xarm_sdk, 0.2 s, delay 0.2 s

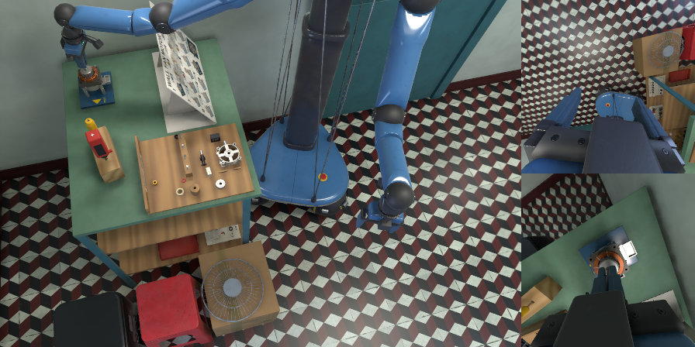R 144 -868 164, 1 -12 -99, -100 -10 0, 8. L 594 231 142, 0 0 -100, 0 -100 0, 94. Base. Camera 1103 -108 1356, -46 -3 -89, -15 99 4
right.set_servo_cartesian([143.6, -868.0, 163.6, 179.9, -6.9, -84.4])
right.set_gripper_position(70)
left.set_servo_cartesian([594.5, 230.7, 141.6, -180.0, 0.0, 0.0])
left.set_gripper_position(850)
base.move(0.0, 0.0, 0.0)

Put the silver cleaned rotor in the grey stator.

right.set_servo_cartesian([144.0, -867.4, 136.2, 179.9, -6.9, -84.4])
right.set_gripper_position(0)
left.set_servo_cartesian([594.4, 231.0, 141.6, -180.0, 0.0, 0.0])
base.move(0.1, 0.1, 0.0)
